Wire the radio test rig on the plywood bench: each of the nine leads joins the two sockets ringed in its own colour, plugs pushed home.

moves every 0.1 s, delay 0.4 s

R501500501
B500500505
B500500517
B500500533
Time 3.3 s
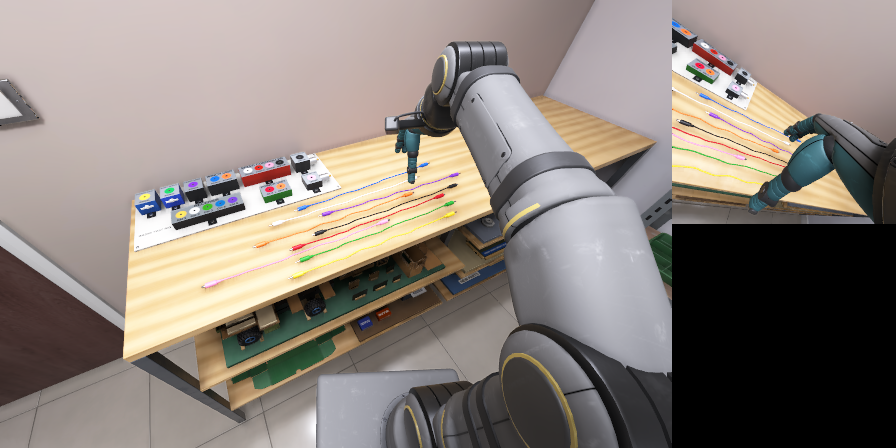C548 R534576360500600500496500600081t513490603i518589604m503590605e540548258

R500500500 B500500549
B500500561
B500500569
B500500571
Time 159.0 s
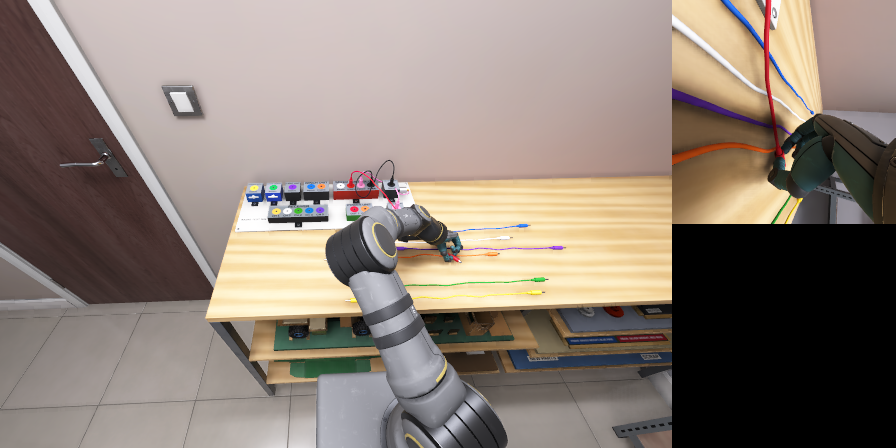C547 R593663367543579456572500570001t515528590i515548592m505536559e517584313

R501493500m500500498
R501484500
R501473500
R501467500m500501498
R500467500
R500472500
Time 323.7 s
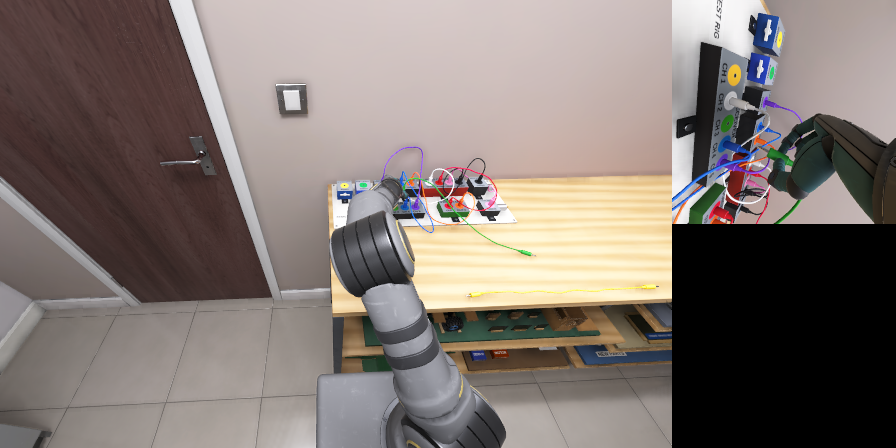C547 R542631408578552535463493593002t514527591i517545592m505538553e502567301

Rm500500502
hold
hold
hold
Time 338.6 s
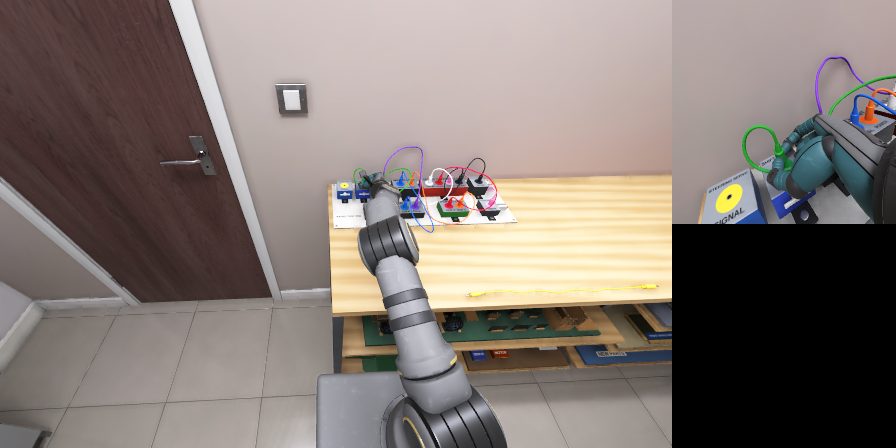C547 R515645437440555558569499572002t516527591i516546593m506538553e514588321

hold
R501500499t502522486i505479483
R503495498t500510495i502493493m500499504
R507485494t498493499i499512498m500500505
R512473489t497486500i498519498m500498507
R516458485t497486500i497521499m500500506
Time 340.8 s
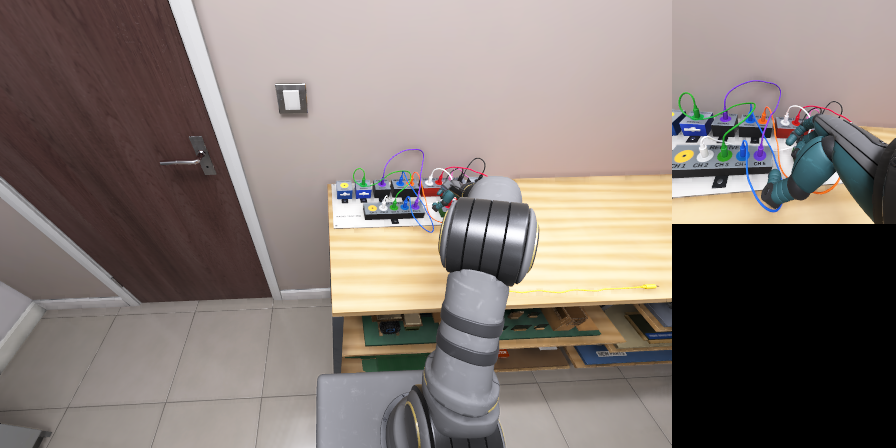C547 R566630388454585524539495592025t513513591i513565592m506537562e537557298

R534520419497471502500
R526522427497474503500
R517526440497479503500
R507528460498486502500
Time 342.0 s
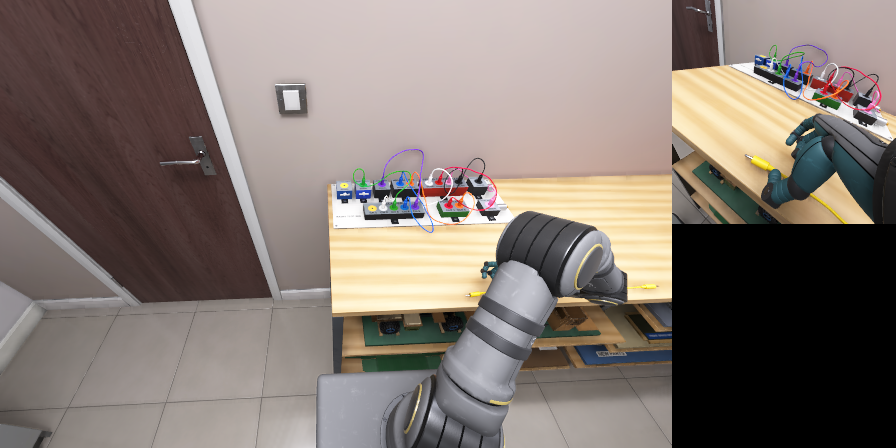C547 R588652338451587491482500598025t513513591i513565592m506537562e557566301

hold
R499500501
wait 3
R496506500t500502500i500497500
R493512499t501504500i501495500
R490518499i501495500
R489519498i501495500
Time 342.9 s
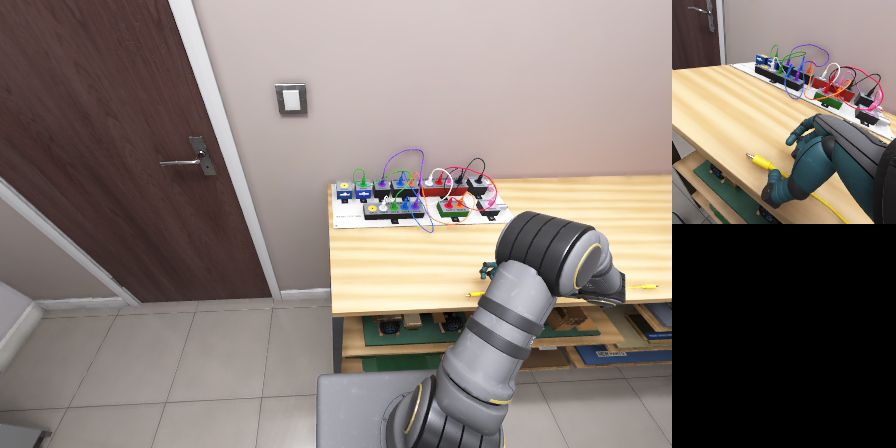C547 R587652338451587491482500598025t513513591i513565592m506537562e557566301

R491516499t500502500i500495500
R492512499t500502500i500495500
R495509500t500503500i500495500
R496506500t501504500i501495500
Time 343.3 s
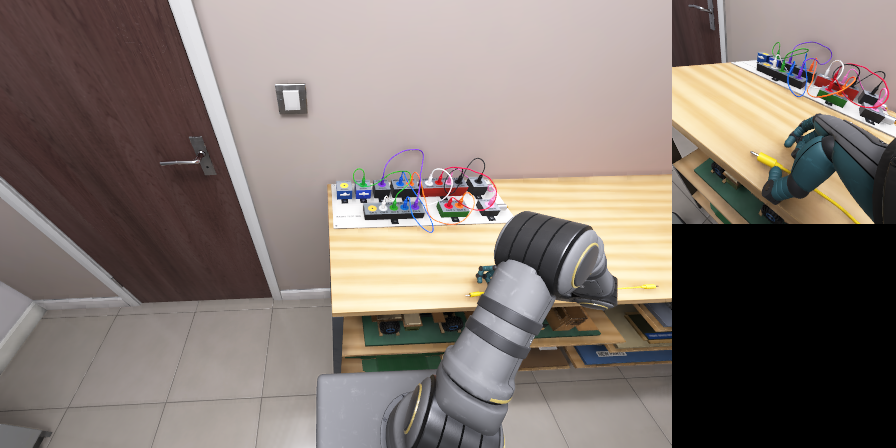C547 R585655337451587491482500598019t514517591i514560592m506537562e557567302

R497504500t501504500i501495500
R498503500499501501500t501504500i501495500
Rt500504500i500495500
Rt500504500i500495500
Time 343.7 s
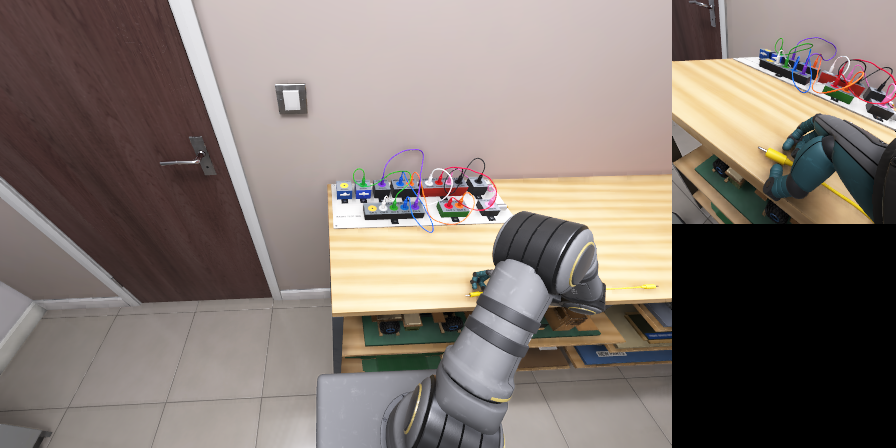C547 R583659337451587491482500598013t514520591i515554592m506537562e557568303

R500500500500500500500t500504500i501495500
Rt500504500i501495500
Rt500501499i500498499
Rt500503497i500496496m500500498
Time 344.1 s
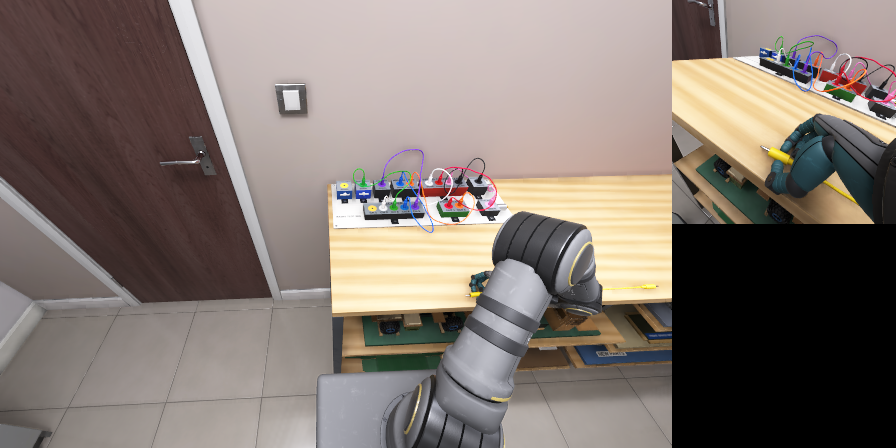C547 R582660337450586491482500598006t515524591i515548592m506537562e557568303

Rt500506496i501493495m500500497
hold
R500498500t501508497i502492496m500500497
R500490500
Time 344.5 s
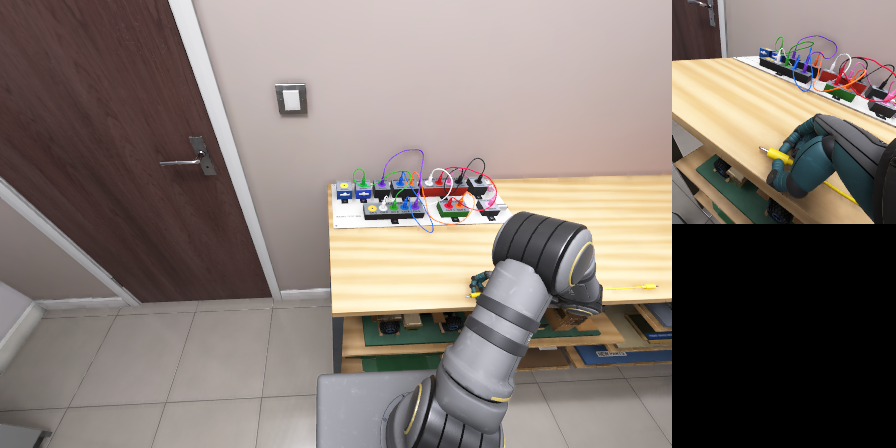C547 R582660337451586491482500598003t515526591i516546592m506537562e557568303

R500478500m500500497
R500463500
R499451501t502506497i497495497m500500497
R499451501t502504498i496497498
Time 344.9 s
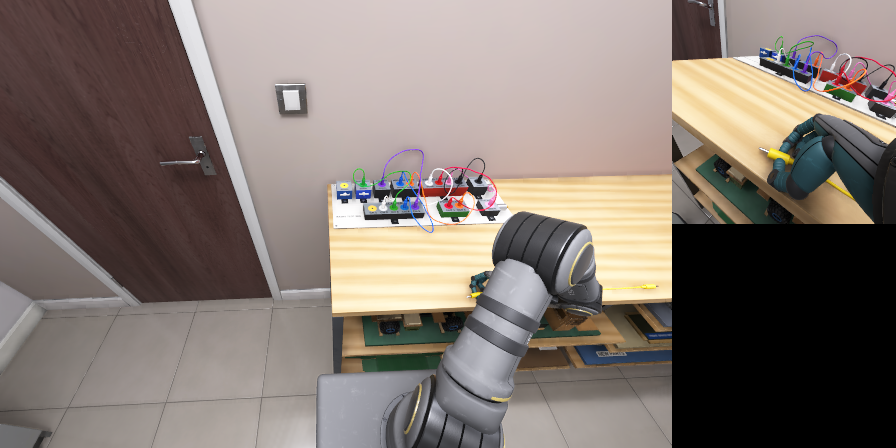C547 R582660337451586491482500598002t514526590i518545591m506537558e557568303

R500459500i497496498
R500474500t502505498m500501499
R500486500m500501499
Rt501506498
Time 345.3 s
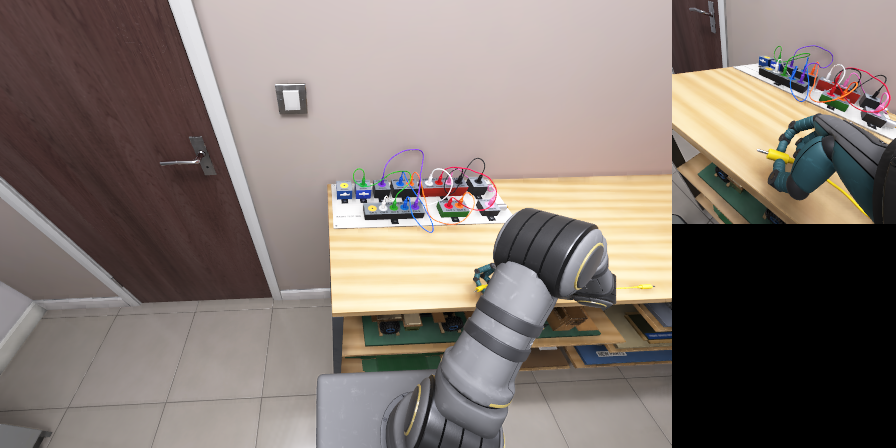C547 R582649337451587491482500598002t514526590i518545591m506537555e554563299

Ri501494497m500500499
Rt501507498
hold
B501501500
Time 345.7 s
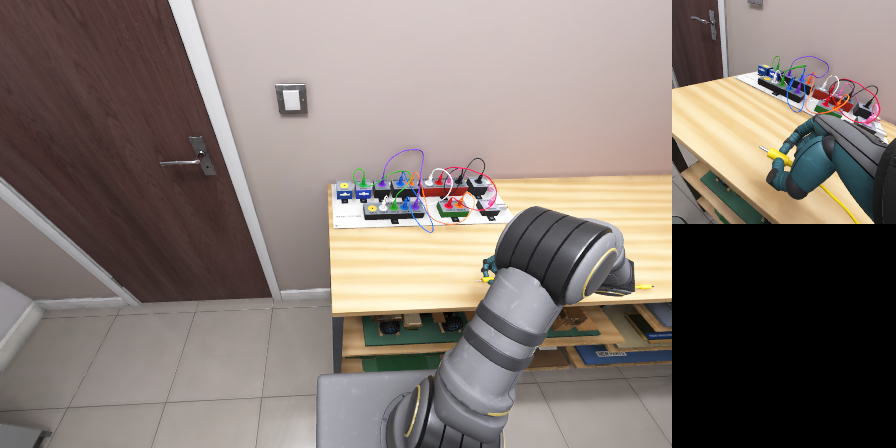C547 R582641337451587491482500598003t516526590i516545592m506538554e551559295

Ri501493496 B505507500
Rt500507497 B512518500
B517525500
B516522500
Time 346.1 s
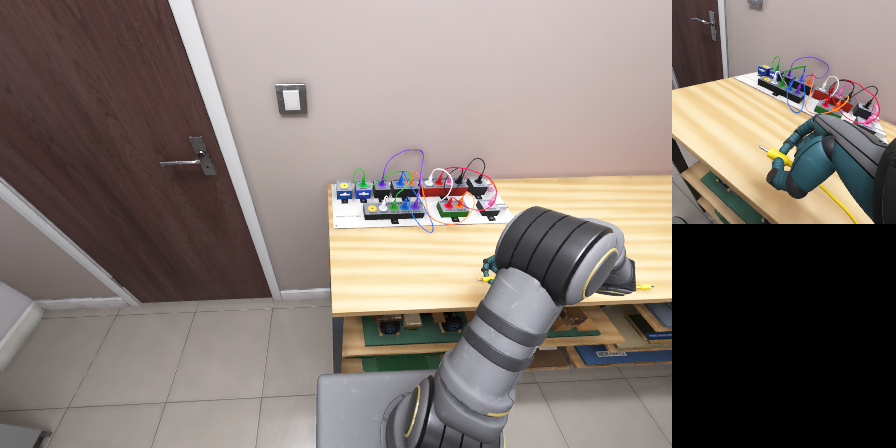C547 R582641337451586491482500598002t516527591i516545592m506538553e551559295

Ri502492496
hold
hold
Rt501508496i499492494
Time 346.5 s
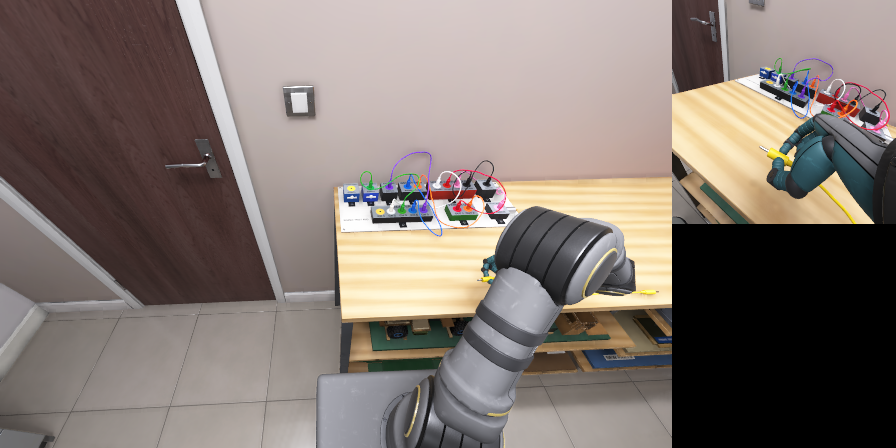C547 R589642339451586491482500598002t515527591i516545592m506538553e559560296

Rt502507497i499493495
Rt502504498i499495497
Rm500500501
hold
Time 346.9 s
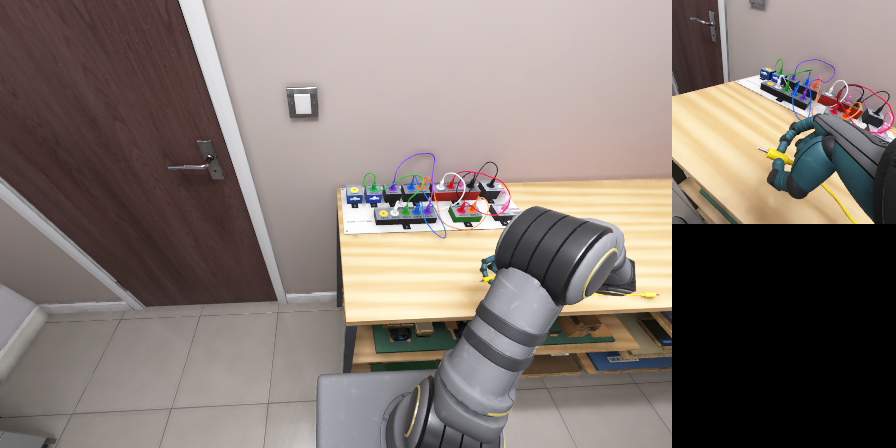C547 R593644342450586492483500599002t515527591i519545592m506538553e561562300

hold
hold
R499498510501499495500
R497496521503497489500
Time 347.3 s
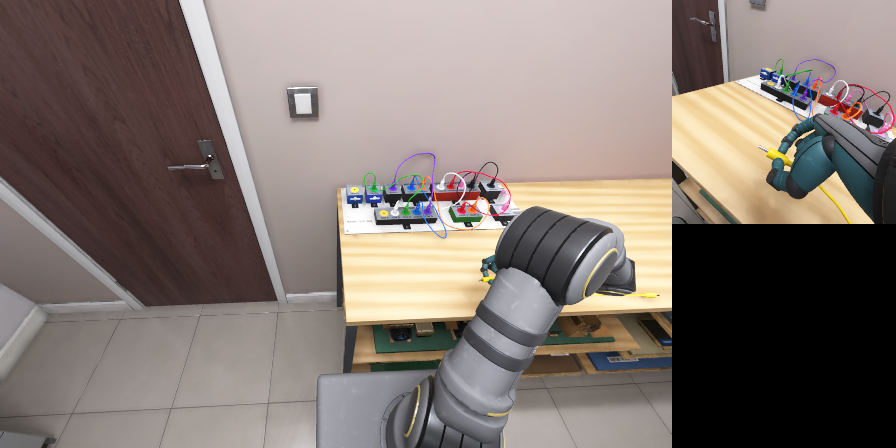C547 R593644342450586491483500599002t516526591i517545592m506538553e561562300

R494493538505495480500
R491490551507493473500t501505498
R487487562509492468500t501506498
R482484568511492466500i500494496m500500499
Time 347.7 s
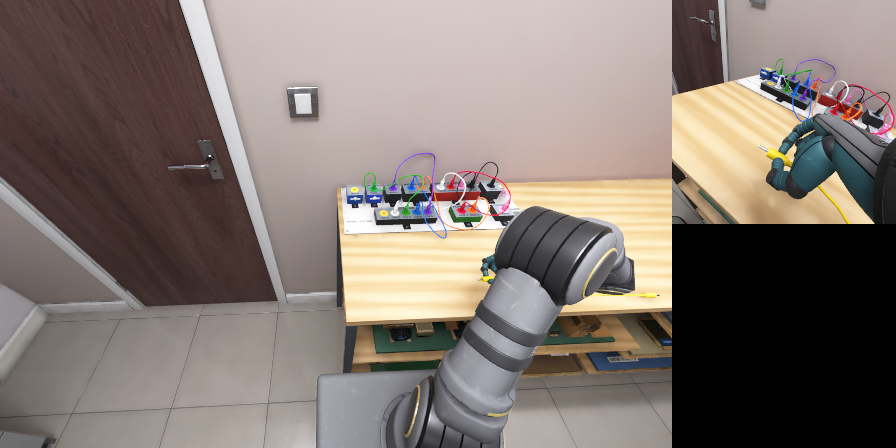C547 R593644343452587492483500599002t516526591i517545592m506538554e561562300

R475481573513491466500t501507497
R468477575514491467500t501508497i501493496
R458474574515491469500t501509496i502492495
R450473571516491471500
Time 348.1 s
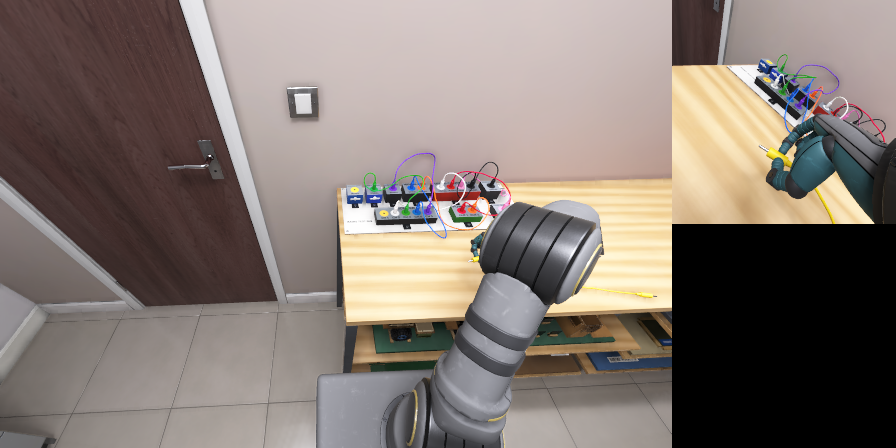C547 R591642358479598495476499597002t516526591i517545592m506538554e554559299

R444474565517491470500
R441477557518492469500
R440483548519493468500
R439489540519494467500
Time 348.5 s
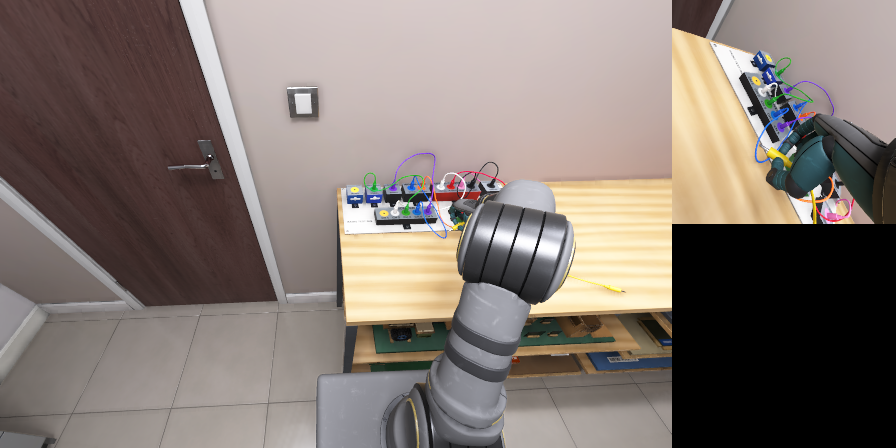C547 R581634384517598510464496593002t516527591i517545592m506538553e544557297

R439497530519495467500
R439504522519496467500e488505508
R445515516517496470500e489510516
R453525513515497474500t500506497i500494496e487516524
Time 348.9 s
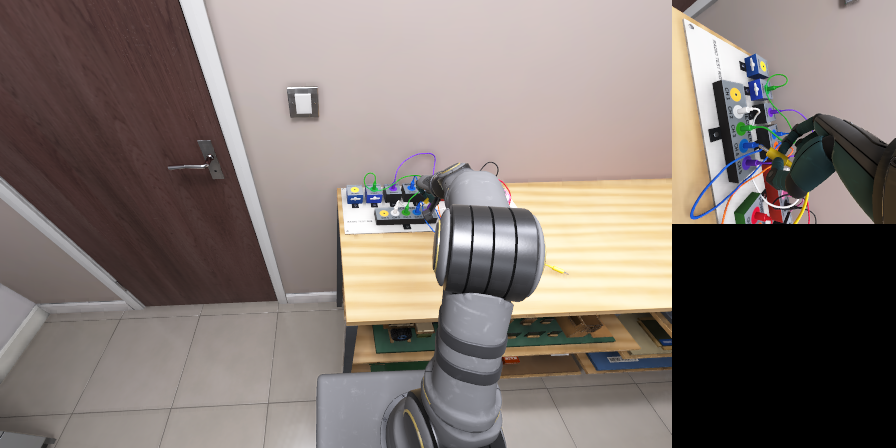C547 R567629400542586528456493590002t516527591i517545592m506538553e539557297

R467534511512498482500t500504498i499495497
R479540510508499488500m500500501
R490538508505499494500i500496498
R497533506
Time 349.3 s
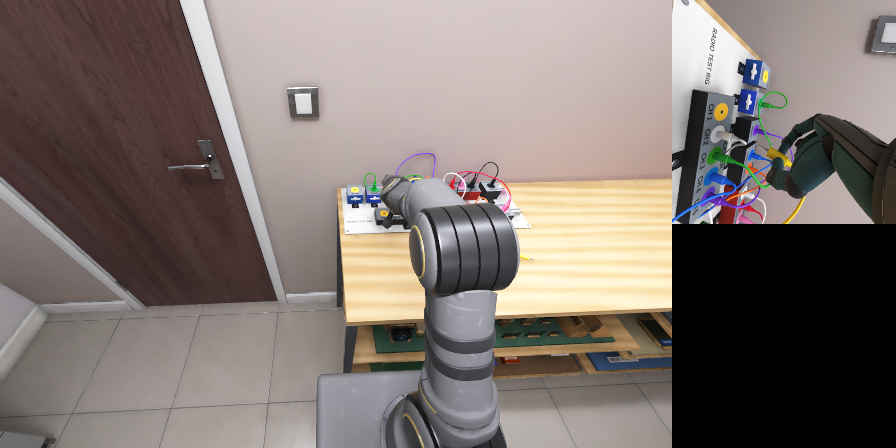C547 R549630408566561544449493586002t516527591i517545592m506538553e534558299

R500522504
hold
R501505501t500505498i501495497
hold
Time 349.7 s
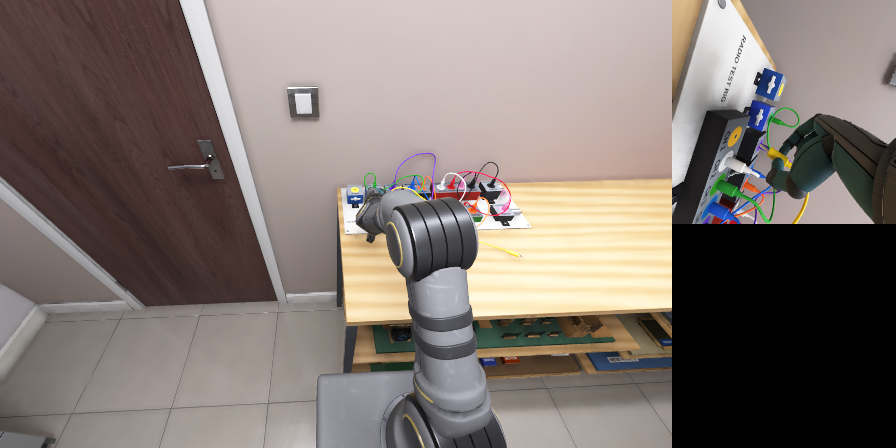C547 R543641411573547549447493585002t516526591i516545592m506538554e530564308

hold
hold
Rt500506498m500500499
hold
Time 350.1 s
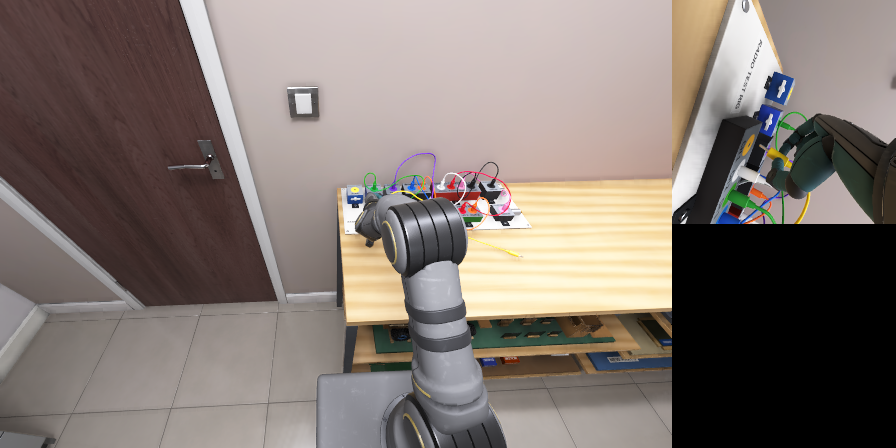C547 R543645412573547550447493585002t516526591i516545592m506538554e529568311

hold
R502500500i501494497
hold
hold
hold
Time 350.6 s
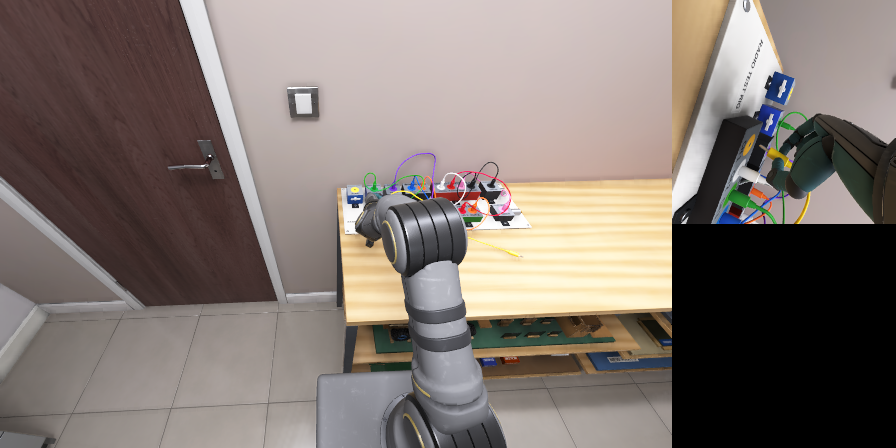C547 R543645412573547550447493585002t516526591i516545592m506538553e529568311

hold
Ri501494496
hold
R500501500499500497500t500507497
R499503499498500492500
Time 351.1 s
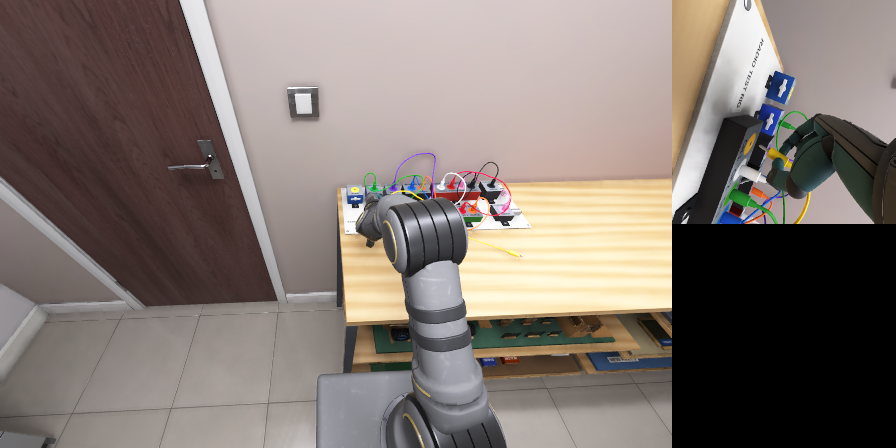C547 R543646412573547550447493585002t516526591i516545592m506538553e529568311

R499506499497500489500
R499507500497500489500
R500508500498500492500
R500508500
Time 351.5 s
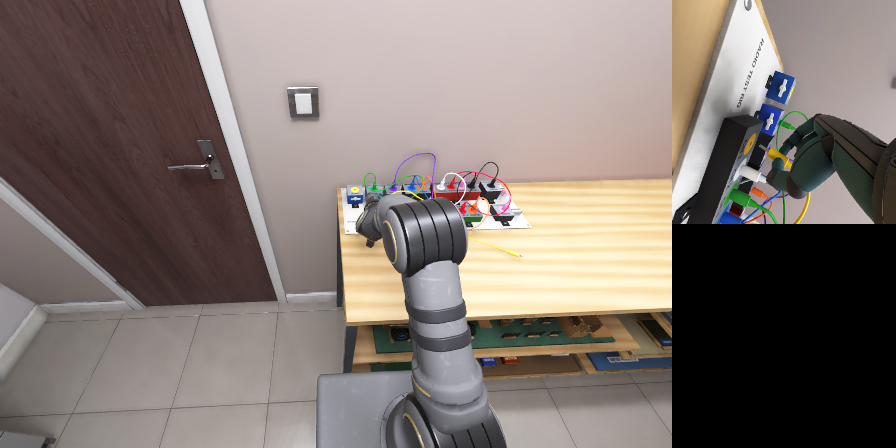C547 R543646412574546550447494585002t516526591i516545592m506538553e529568311

R500508500
hold
hold
hold
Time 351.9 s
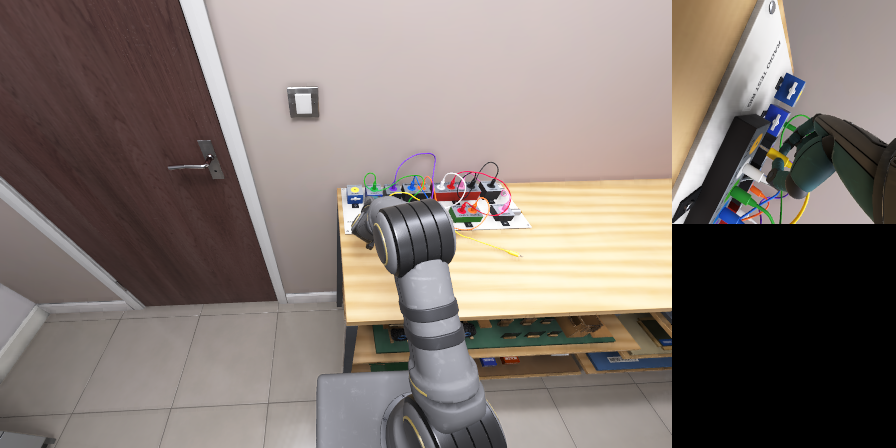C547 R543647411578540548447501585002t516526591i516545592m506538553e527570312

hold
Ri502493495
Ri502492495
Rt502514493i503486490m500500501
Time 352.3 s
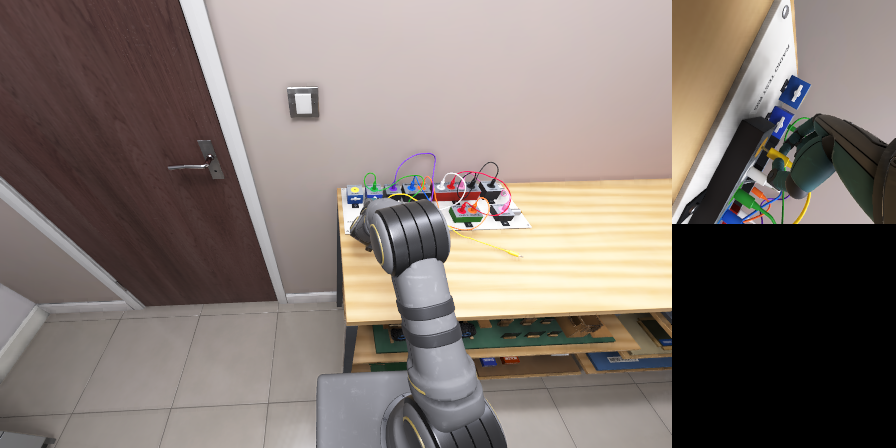C547 R543649411579539548447502585002t515527591i516545592m506538553e526571313

Rt503521487i502479482
R502502499t503524485i502477478
R501504499t504520489i504480483m500500499
R501507500t503515492i503484487m500500498
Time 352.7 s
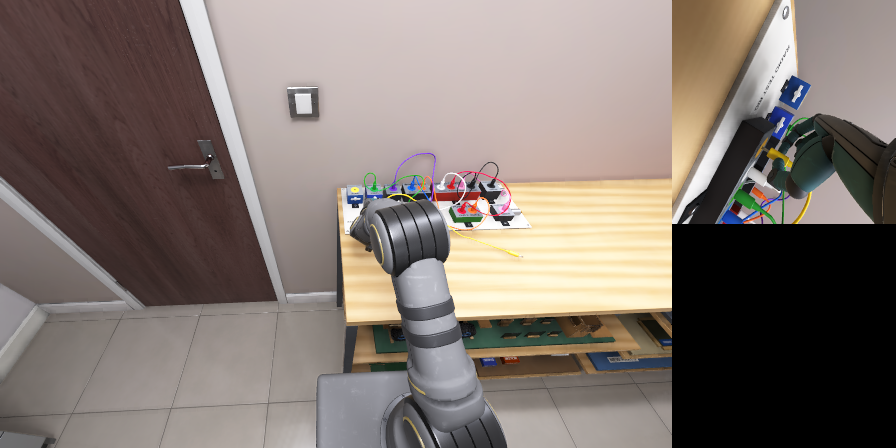C547 R543649412579539548447502585002t515527591i518546593m506538553e526571313

R500508500t503512494i503486490
R501510500t503515492i503485488
R501510500t503517491i504483486
R501509500t504519489i505481484m500500501
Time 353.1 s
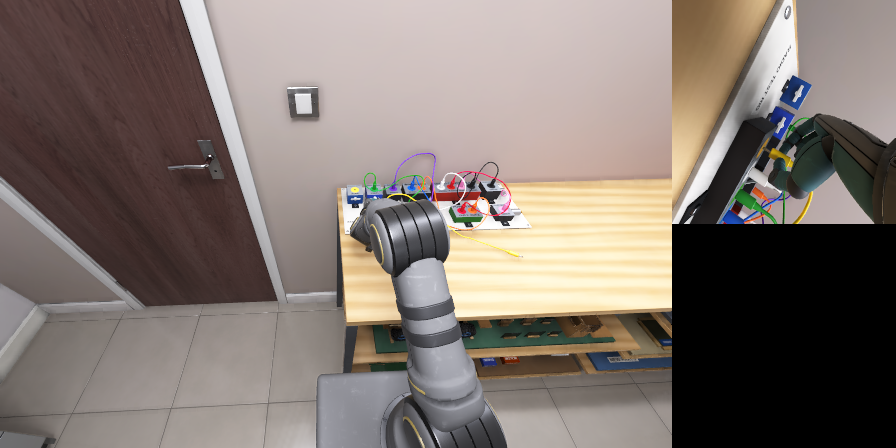C547 R543650411579539548447502585001t514528591i516545592m506538554e526571314

Rt505521487i505479481
Rt505524485i506478479
hold
hold
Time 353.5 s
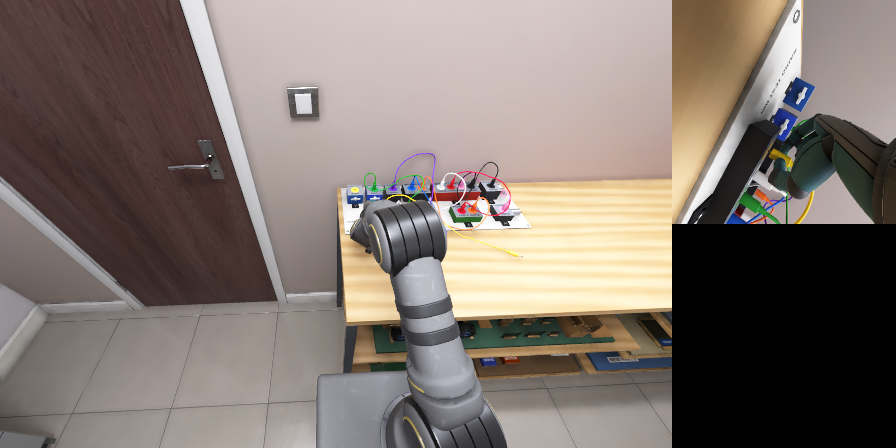C547 R543651412579538549447502585001t514528590i516545592m506538552e526572315

R498498498t503517490i504483486
R495492497t501505498i501494497
R489481493t500499500i500501500
R483469489t500498500
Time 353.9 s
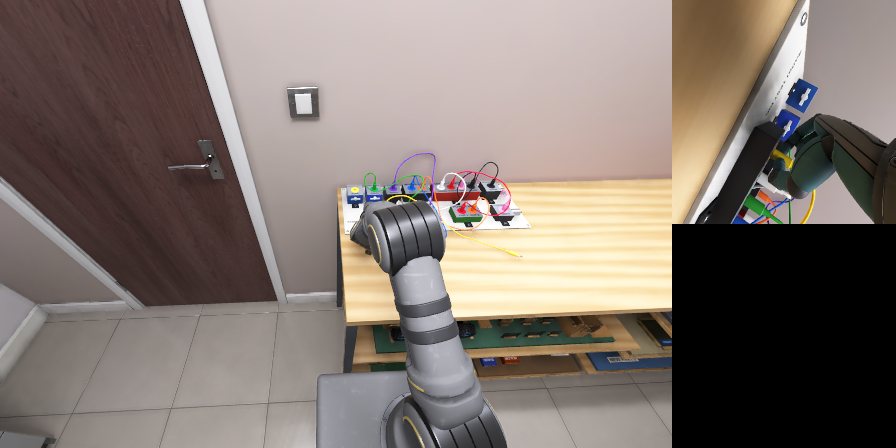C547 R543653412579539548447502585001t514528591i516545592m506538553e526573315

R480454487500498501500t499498499i500502499
R483446489498496503500t499495500i499508500m500499503
R494447497494489508500t499491500i498513499m500500505
R506454505490482513500t499487501i498516499m500500505
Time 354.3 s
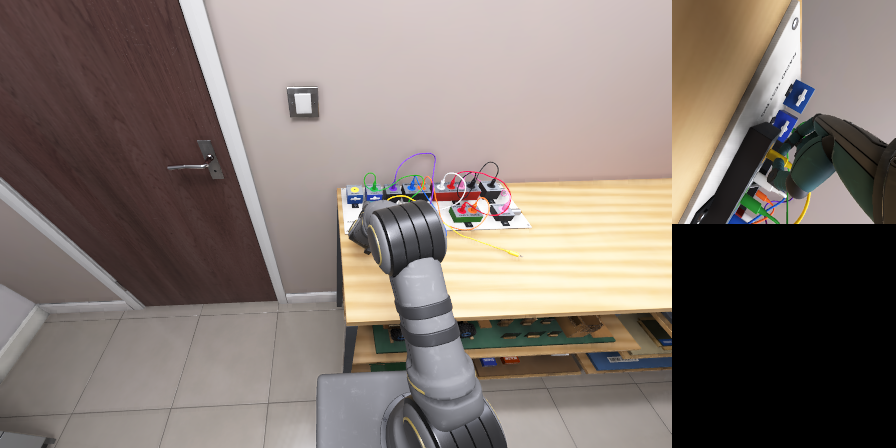C547 R541650410579539548447503585002t515527591i515546593m506538553e525572314

R516466509488480515500i498512499m500500505
R522477509488481514500t499495500i499507500m499500504
R524485508488484513500t500499499m499499504
R532488507488487513500i500501500
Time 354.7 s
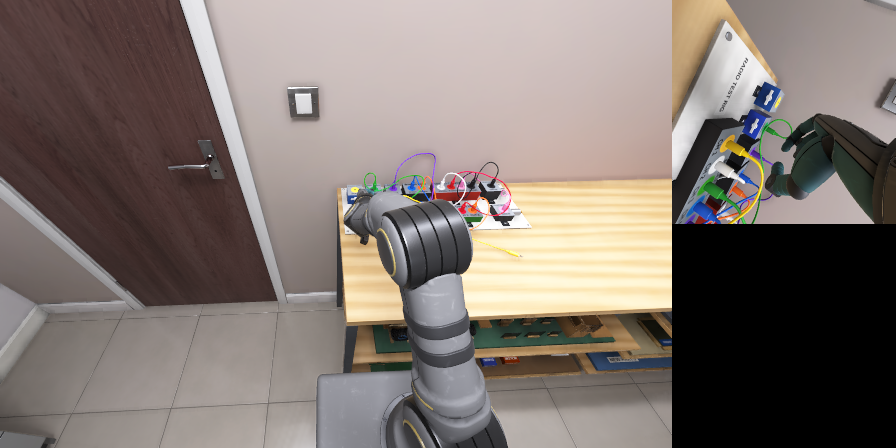C547 R536635408574544552441503581013t514520591i514555592m506537556e527563305

R544489506487491515500
R557488504487495516500
R570489500488504516500
R581492495489513515500
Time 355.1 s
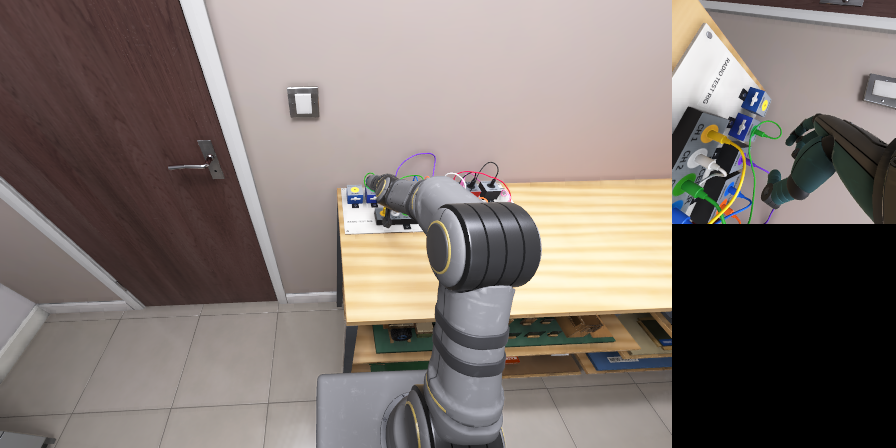C547 R541629411554561558426502567025t513513591i513565592m505537561e539558300

R584496490492523513500
R582499486494530509500
R576503483497534506500
R570507480498537503500
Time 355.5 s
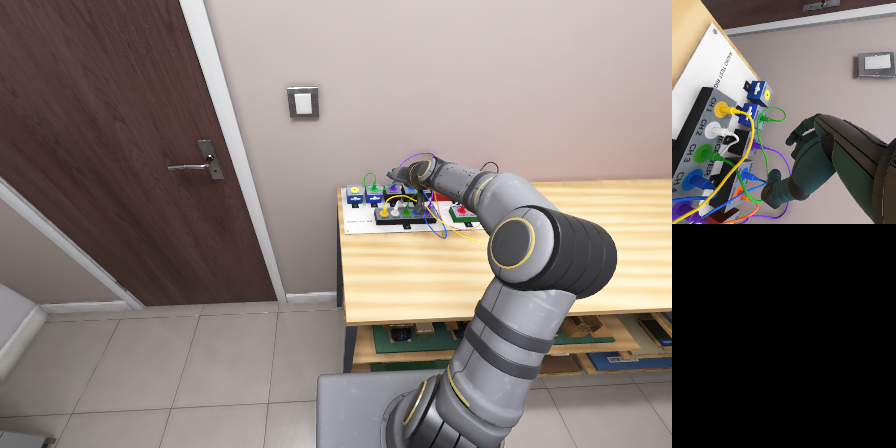C547 R557626411541576550424499565025t513513590i513565592m505536562e558561300

R564512477499538500500
R559516474499538499500
R555520472499538498500
R552523470499538497500
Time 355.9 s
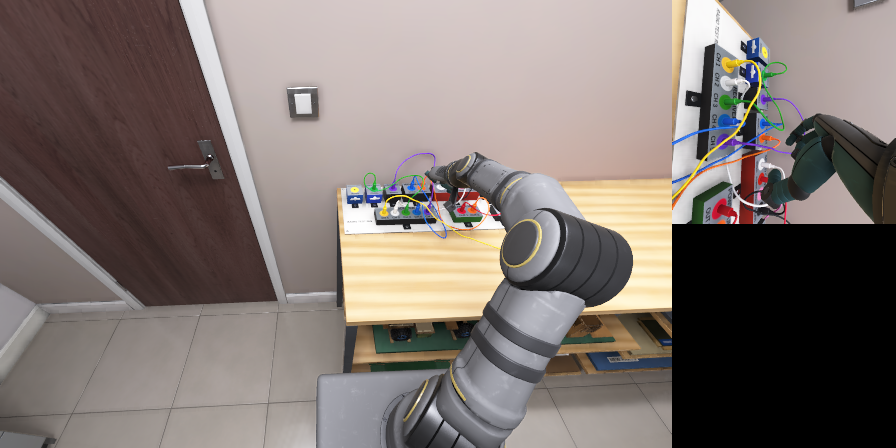C547 R582627406545583532447496585025t513513590i513565592m505536562e562562298

R549526469498538496500
R548527468498537495500
R547528468498537494500
R546529468498537494500
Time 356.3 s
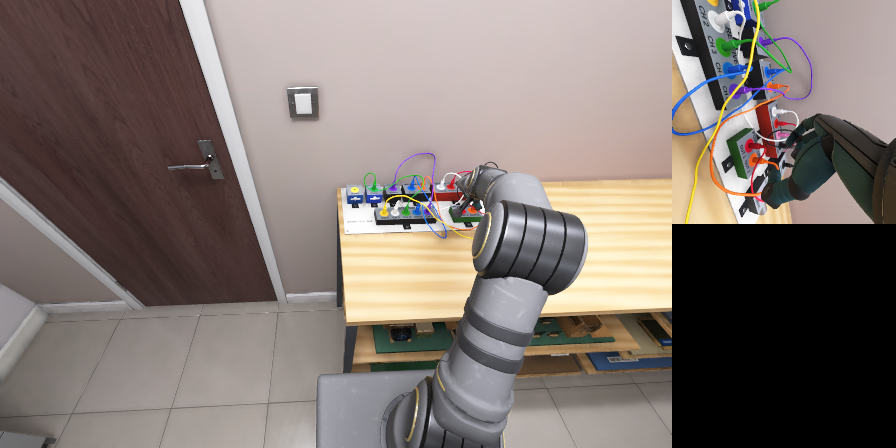C547 R601633398554584510484498599025t513513590i513565592m505536562e553561301

R542531471499532494500
R536533475499526495500
R528532481499517496500
R520529487
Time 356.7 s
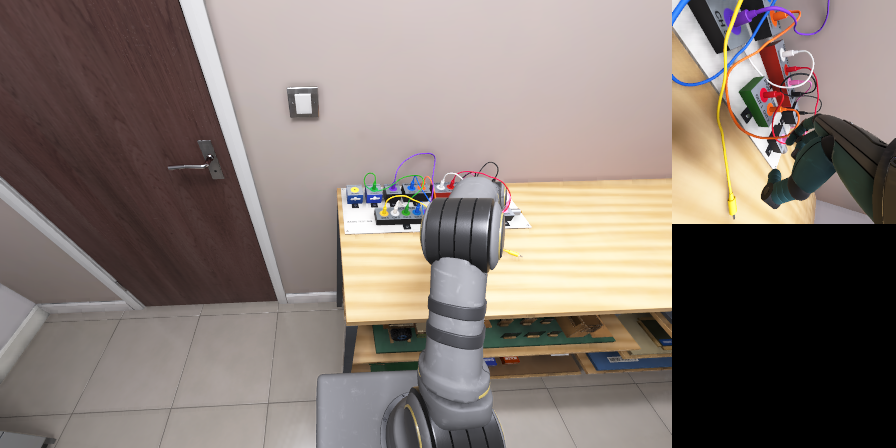C547 R618643385555581483529501596025t513513590i513565592m505536562e539570315

R512520492
R506511496500502500500
hold
hold
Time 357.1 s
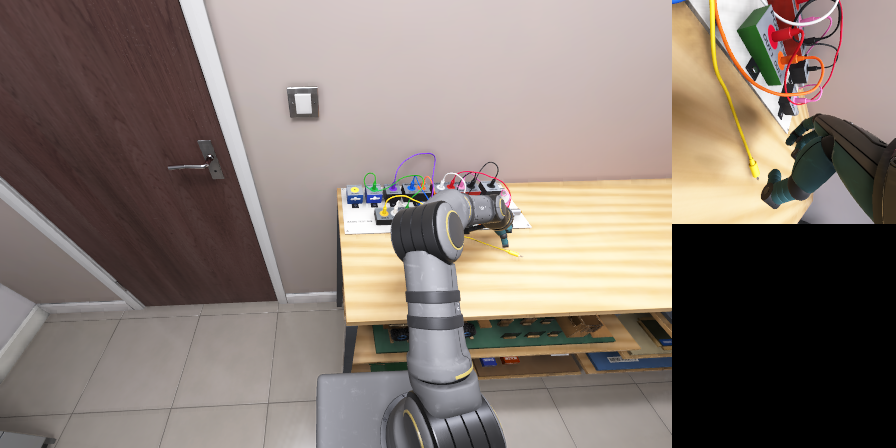C547 R627652378553579470549500587025t513513590i513565592m505536562e536579322

hold
R504506498t500501500i500498500
R508512496t500504500i500495500
R511516494i501495500
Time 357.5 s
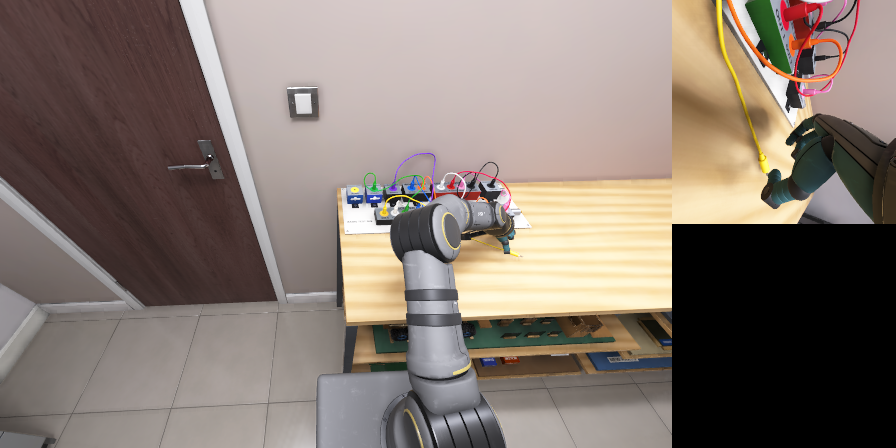C547 R629656377553579468551500586025t513513590i513565592m505536562e537583324

R511517493i501495500
R509514494t501502500i501495500
R508511495t501502500i501495500
R506508497t500503500i500495500
R504506498t500504500i500495500
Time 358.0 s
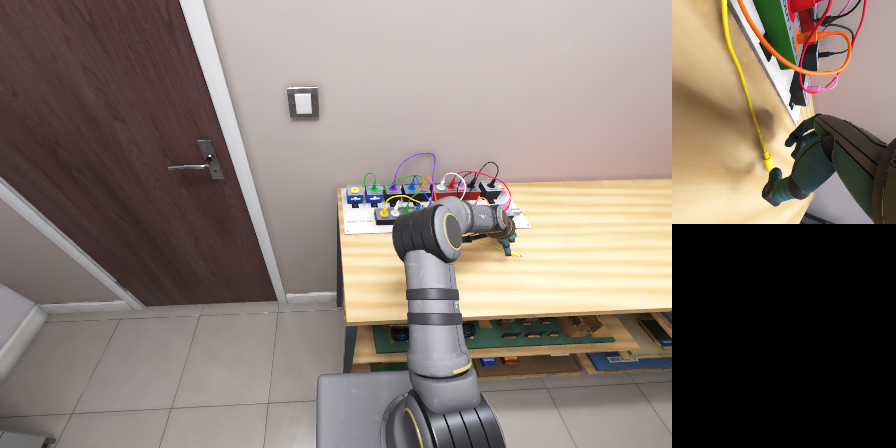C547 R630658376553579468551500586020t513516590i514561592m505536562e538584325

R503504498t500504500i500495500
R502503499t501504500i501495500
Rt501504500i501495500
Rt501504500i501495500
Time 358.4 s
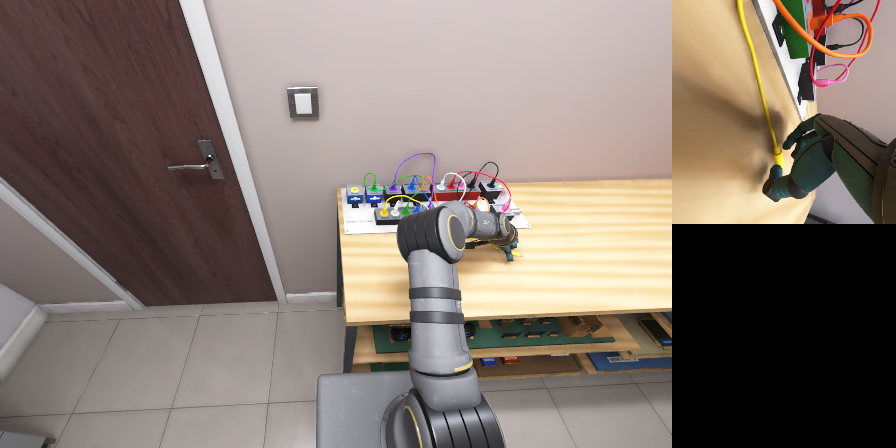C547 R633662374553579468551500586014t514519590i515555592m505536562e540586326

Rt500504500i500495500
Rt500504500i500495500
Rt500499500i500499500
Rt500502498i500497498m500501500
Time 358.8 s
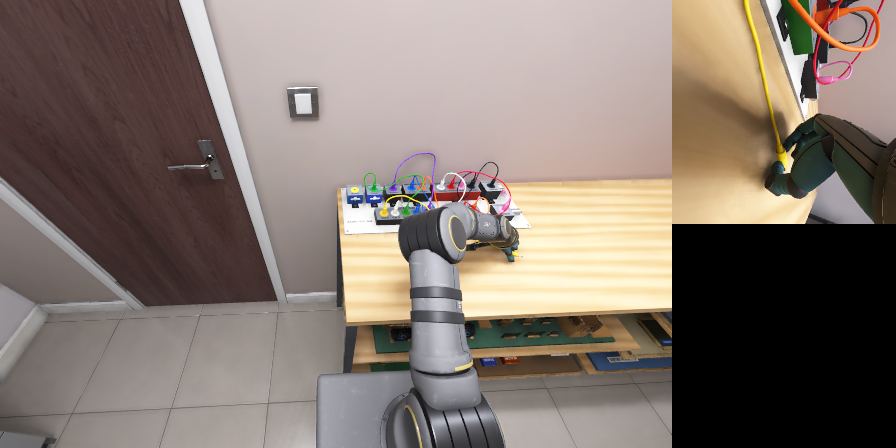C547 R634663374553579468551500586007t514523591i515550592m505536562e541587326

Rt500505497i501495496m500500498
Rt501507497i502493496m500500497
R500499500
R500491500t501507497i501492496m500500497
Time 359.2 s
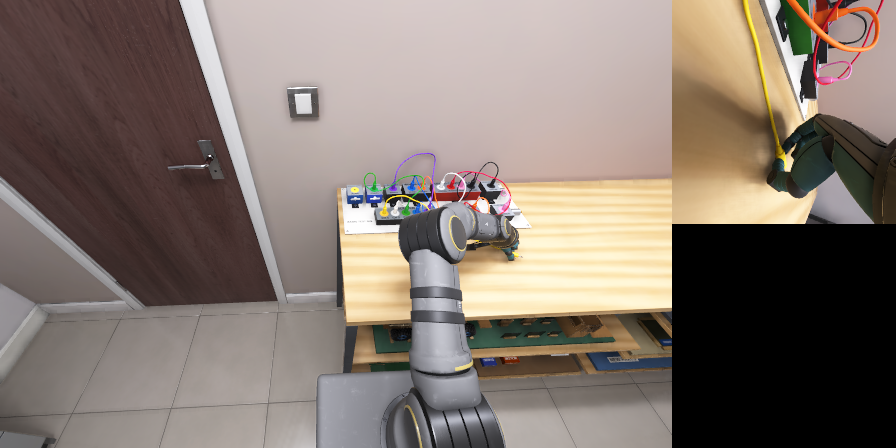C547 R634663374553579468551500586003t515526591i515547592m505536562e541587326

R498481501501500501500
R493469504503502503500t501506498i501493497m501500497
R485462508507504507500t500504499i501495498
R473458516512509513500t500503499i501496498m500500497
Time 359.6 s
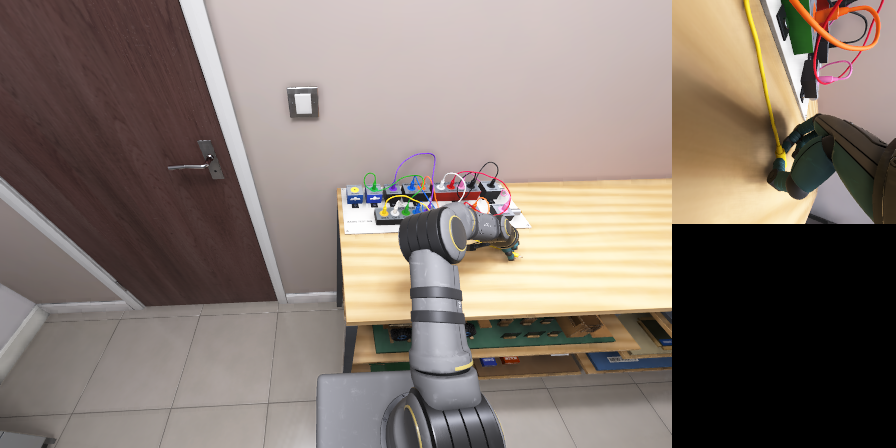C547 R634663374553579468551500586002t515527590i517547591m505536559e541587326

R462455522517512518500
R453455528521515522500m500501499
R447455531523516524500
R444458532525516525500
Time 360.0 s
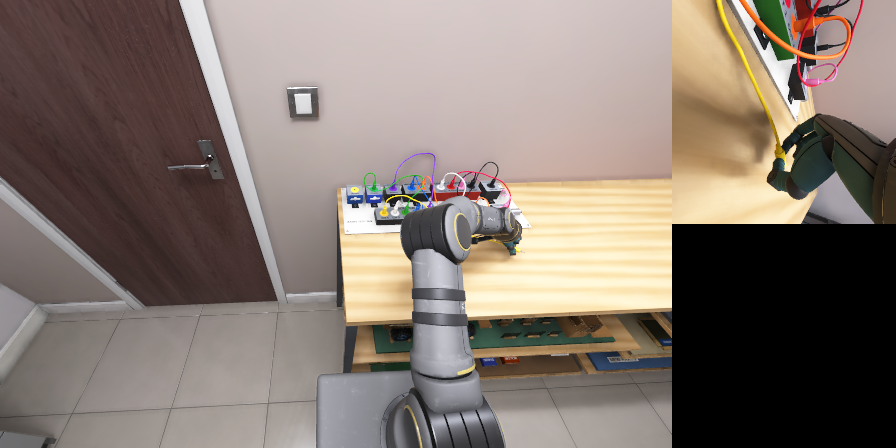C547 R632656375550581470553499585002t515527590i516546592m506536556e541581323

R442461534526516525500
R441465535527515524500
R439470538527514524500
R435476540528512524500
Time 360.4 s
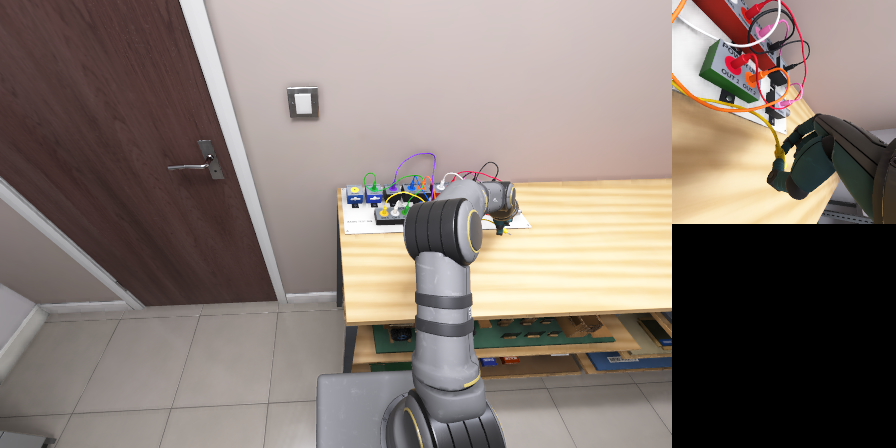C547 R616641384526595485567494574003t515526590i516546592m506537555e538571315

R431481542529510523500
R427487543529508522500
R424491544528505522500
R422495543527501521500
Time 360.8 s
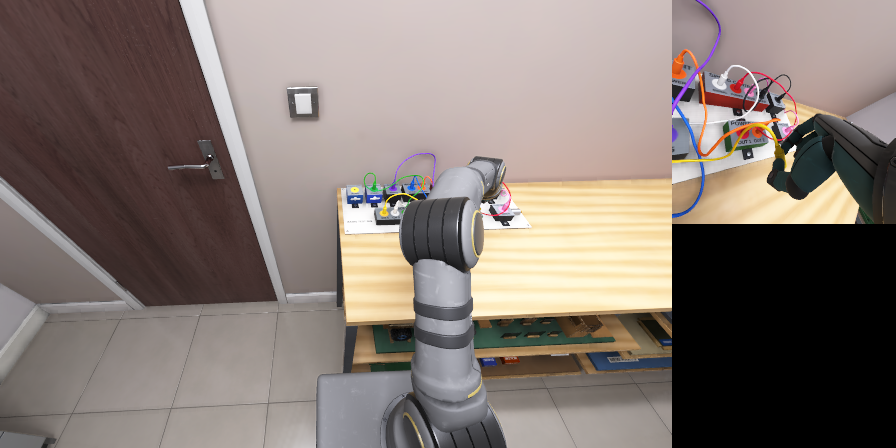C547 R600632395503600508578493562003t515526590i516546592m506537555e535567311

R420499542525497519500t501505498i501495497m500500499
R418501539522493517500t501506498
R417503536519490516500i501494497
R415505533516487514500t501507497i501493496m500501499
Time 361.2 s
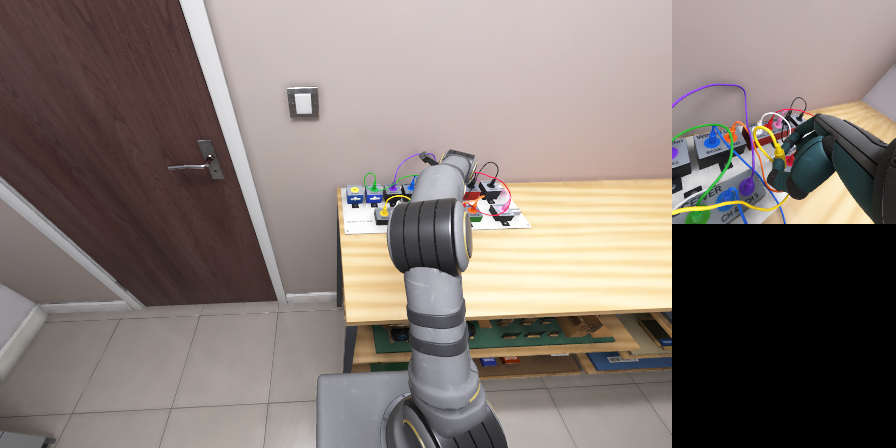C547 R574627411480589541585495552003t515526590i516546592m506537555e529565308

R417507530513485512500t501508497i501492496
R427512527510485510500
R440519523507487508500
R459528519505490506500
